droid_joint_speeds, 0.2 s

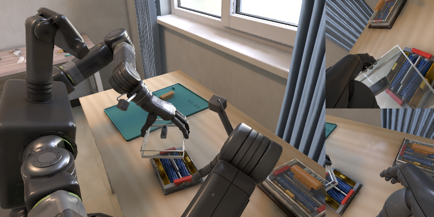R joints 101 87 -60 108 -62 80 -148, 445 -331 164, -32 54 -78, 95 15 -29, 96, tips 15 -12 123, 21 106 124, 4 106 125, -13 107 122, -28 104 102. L joints 125 14 -89 121 70 -78 80, 424 -83 105, 0 1 -100, -84 54 0, 96, tips 17 25 117, 21 -116 118, 5 -114 122, -12 -114 117, -28 -107 101. Torso joints 91. Base. Camera 199 -673 600, 30 79 -53, 91 -41 -9

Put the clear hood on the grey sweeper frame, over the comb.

[0.00, 0.00, 0.00, 0.00, 0.00, 0.00, 0.00, 0.00, 0.000, 0.000, 0.000, 0.000, 0.000, 0.000, 0.000, 0.000, 0.000, 0.000, 0.000, 0.000, 0.000, 0.000, 0.000, 0.06, -0.54, -0.09, -0.34, -0.07, -0.40, 0.83, 0.00, 0.000, 0.000, 0.000, 0.000, 0.000, 0.000, 0.000, 0.000, 0.000, 0.000, 0.000, 0.000, 0.000, 0.000, 0.000, 0.000, 0.000, 0.000, 0.00]
